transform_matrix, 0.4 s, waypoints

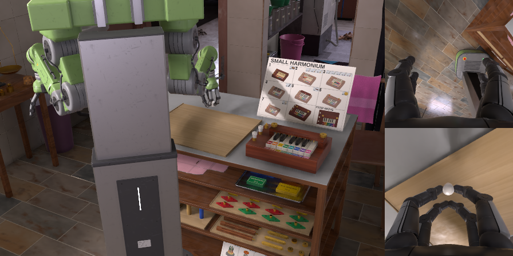R 535 -392 858, 3 -4 -100, -91 -41 -1, 16, tips 18 -17 146, 18 16 146, -18 4 146, -18 -6 146. L 399 349 962, 0 0 -100, 0 -100 0, 126, tips 18 74 147, 18 -74 147, -18 -74 147, -18 74 147. Base. Camera -1388 -14 1715, 88 -13 -45, -16 -99 -4
right matrix: 0.406 -0.913 0.032 0.535 -0.913 -0.407 -0.037 -0.392 0.047 -0.014 -0.999 0.858; gripper: 0.016; thumb: 0.018 -0.017 0.146; index: 0.018 0.016 0.146; middle: -0.018 0.004 0.146; ring: -0.018 -0.006 0.146
left matrix: 1.000 -0.001 -0.001 0.399 -0.001 -1.000 0.001 0.349 -0.001 -0.001 -1.000 0.962; gripper: 0.126; thumb: 0.018 0.074 0.147; index: 0.018 -0.074 0.147; middle: -0.018 -0.074 0.147; ring: -0.018 0.074 0.147
base: 0.000 0.000 0.000

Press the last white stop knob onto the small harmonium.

right matrix: -0.373 -0.928 -0.017 0.435 -0.927 0.373 -0.041 -0.465 0.045 0.000 -0.999 0.880; gripper: 0.002; thumb: 0.018 -0.007 0.142; index: 0.018 0.001 0.140; middle: -0.018 -0.013 0.138; ring: -0.018 0.011 0.138
left matrix: 1.000 -0.001 0.000 0.399 -0.001 -1.000 0.001 0.348 0.000 -0.001 -1.000 0.962
base: 0.000 0.001 0.001
